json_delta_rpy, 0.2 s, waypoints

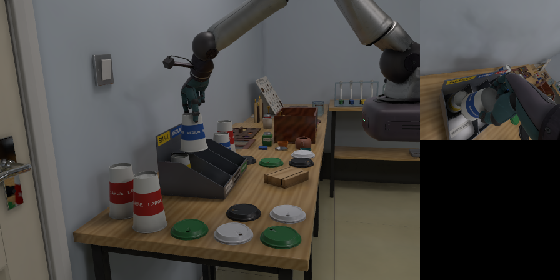R 655 84 237, 0 0 -100, 65 -76 0, 37, tips 15 11 124, 15 84 125, 6 43 71, -10 41 63, -21 40 57. Base. Camera 229 1168 427, 31 -92 -22, -95 -31 -5

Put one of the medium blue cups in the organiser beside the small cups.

{"arm": {"position": {"x": 32.8, "y": -75.3, "z": -7.6}, "rotation": {"roll": -0.2, "pitch": 0.1, "yaw": -0.5}, "grip": 0.37, "thumb": {"thumb_x": 0.0, "thumb_y": 1.0, "thumb_z": 0.0}, "index": {"index_x": 0.2, "index_y": -2.1, "index_z": 0.0}, "middle": {"middle_x": 0.0, "middle_y": 0.0, "middle_z": 0.8}, "ring": {"ring_x": -0.3, "ring_y": 0.1, "ring_z": 0.2}, "little": {"little_x": 0.0, "little_y": 0.0, "little_z": 0.9}}, "base": {"forward": -0.5, "left": -0.4, "turn_left": 0.0}}
